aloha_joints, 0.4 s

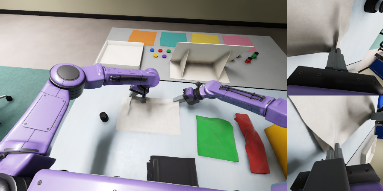R joints 84 46 64 81 -23 -45 -162, 560 -145 44, 10 70 -71, 9 70 71, 5. L joints 92 9 62 72 -64 -108 99, 557 120 70, 9 50 -86, -2 86 50, 3. Torso joints 717. Base. Head 6 54. Camera 122 7 683, 58 6 -81, 10 -100 0
[1.604, 0.154, 1.081, 1.257, -1.113, -1.881, 1.731, 0.03, 1.472, 0.802, 1.122, 1.414, -0.401, -0.794, -2.831, 0.05, 0.717, 0.000, 0.000, 0.000, 0.100, 0.950]

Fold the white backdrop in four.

[1.532, 0.121, 1.081, 1.173, -1.168, -1.865, 1.704, 0.05, 1.443, 0.787, 1.134, 1.382, -0.387, -0.813, -2.862, 0.00, 0.718, 0.000, 0.000, 0.000, 0.100, 0.951]
